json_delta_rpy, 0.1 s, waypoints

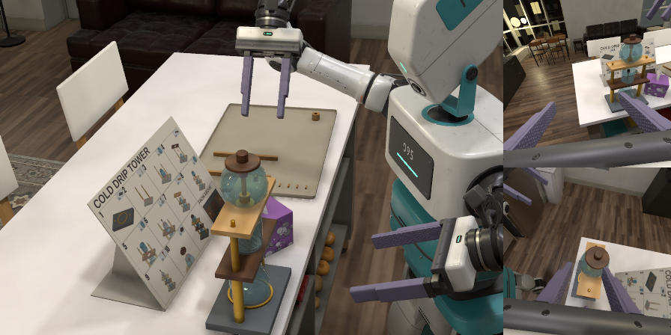R 429 -86 446, 26 54 -80, 90 -43 1, 60. L 356 318 349, 74 -52 -42, -58 -82 0, 128. Base. Camera 707 1114 1055, -17 -84 -52, -97 23 -4

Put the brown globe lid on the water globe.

{"right": {"position": {"x": -18.7, "y": -8.9, "z": 5.9}, "rotation": {"roll": -0.3, "pitch": 0.1, "yaw": 0.1}}, "left": {"position": {"x": 0.1, "y": 0.3, "z": 0.1}, "rotation": {"roll": 0.0, "pitch": -0.1, "yaw": 0.1}}}
